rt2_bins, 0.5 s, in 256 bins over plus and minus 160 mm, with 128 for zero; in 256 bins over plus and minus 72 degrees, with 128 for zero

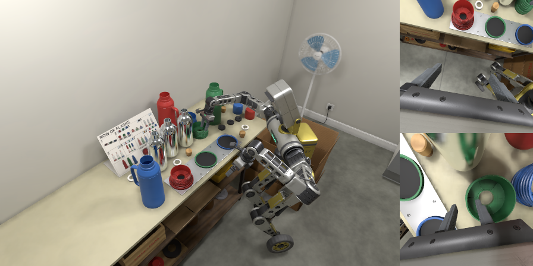R 478 -376 887, 24 11 -97, 44 -90 1, 42. L 405 245 1111, 27 -32 -91, -77 -64 0, 110. Base. Camera 696 1131 2106, -9 -76 -64, -99 12 0

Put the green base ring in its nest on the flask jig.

0 128 128 95 128 129 128 157 128 128 128 128 128 128 0 128 128 128
